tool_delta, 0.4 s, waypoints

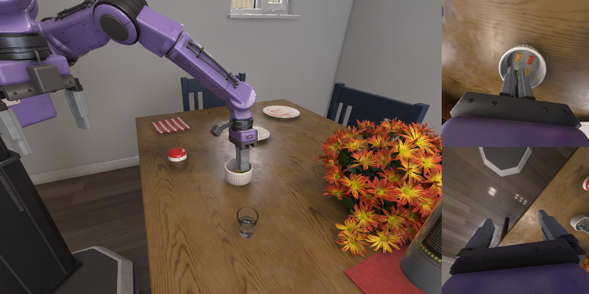R -290 160 339, 0 100 0, 41 0 91, 94. L 68 382 562, 6 98 -16, -35 17 92, 9. Camera 431, 0 49 87, 100 0 0

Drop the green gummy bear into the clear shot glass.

R501500500500500500500 L528435456495498500499
